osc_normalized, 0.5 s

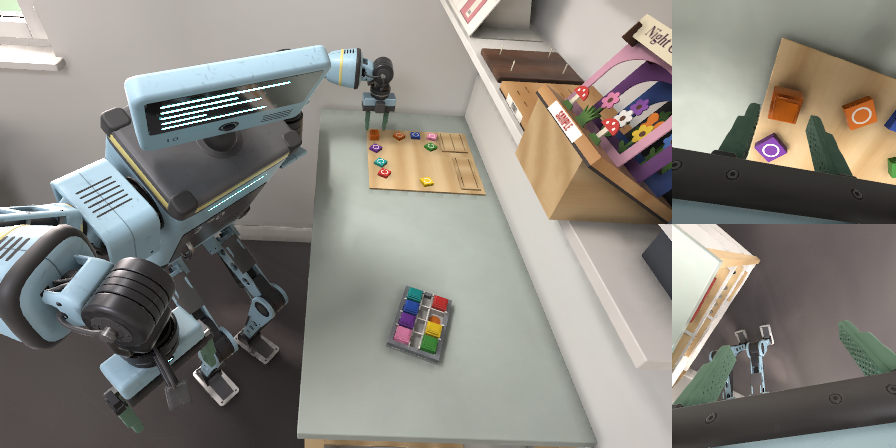R 466 -372 271, 0 0 -100, 0 -100 0, 110. L 90 707 59, 0 -1 -100, 74 67 0, 50. Base. Camera 782 -451 856, -42 58 -70, 78 63 5

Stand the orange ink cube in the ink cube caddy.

[0.000, 0.000, 0.000, 0.000, 0.000, 0.000, -1.00, -0.010, 0.017, -0.063, 0.000, 0.000, 0.000, 0.09, 0.000, 0.000, 0.000]
